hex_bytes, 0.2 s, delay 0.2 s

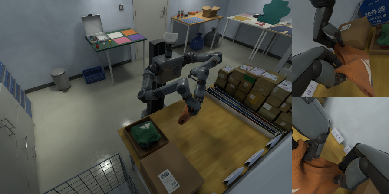R 323 790 700, -2 100 7, 86 5 -51, 2, tips 15 29 123, 24 48 124, 6 48 125, -13 47 121. L 369 790 801, 0 100 0, 18 0 98, 2, tips 18 -42 123, 25 -64 124, 6 -56 126, -13 -54 121. Base. Camera 1103, 0 68 73, 100 0 0

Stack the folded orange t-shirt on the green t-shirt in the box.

7F87F57FE800800800FFF8008008008008008008008008008008008008097FC7FC800800800FFF8008008008008008008008008008008008008008006DD
